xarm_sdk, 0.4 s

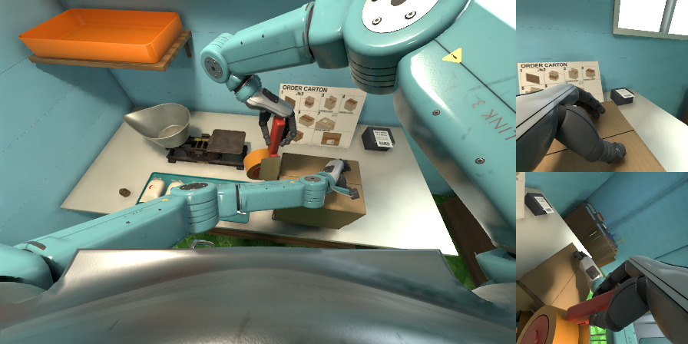R 406 -53 410, -26 -10 -96, -16 -98 14, 18, tips 7 22 125, 20 51 124, 4 59 125. L 371 -302 248, -2 -72 -69, -98 15 -13, 61, tips 20 -12 125, 21 -88 126, 6 -88 125. Base. Head 0 58. Camera 87 2 761, 52 0 -85, 0 -100 0
right.set_servo_cartesian([405.7, -52.6, 409.7, 171.5, 13.8, -11.2])
right.set_gripper_position(156)
right.move_thumb(7.4, 22.4, 124.7)
right.move_index(20.1, 51.2, 123.5)
right.move_middle(4.3, 58.9, 125.0)
left.set_servo_cartesian([371.2, -301.6, 248.3, -169.7, -45.2, -106.1])
left.set_gripper_position(541)
left.move_thumb(20.1, -11.9, 124.8)
left.move_index(20.7, -88.2, 125.8)
left.move_middle(5.5, -87.6, 125.3)
base.move(0.0, 0.0, 0.0)
head.move(0.1, 58.5)

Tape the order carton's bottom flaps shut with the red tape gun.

right.set_servo_cartesian([405.5, -58.6, 421.6, 169.4, 13.9, -11.7])
right.set_gripper_position(27)
right.move_thumb(20.5, 57.5, 113.6)
right.move_index(20.5, 44.7, 120.6)
right.move_middle(3.7, 52.3, 121.9)
left.set_servo_cartesian([371.6, -300.0, 241.1, -170.2, -44.5, -105.4])
left.set_gripper_position(600)
left.move_thumb(15.0, -5.4, 124.6)
left.move_index(20.6, -88.4, 125.8)
left.move_middle(3.8, -88.7, 125.7)
head.move(0.0, 58.5)
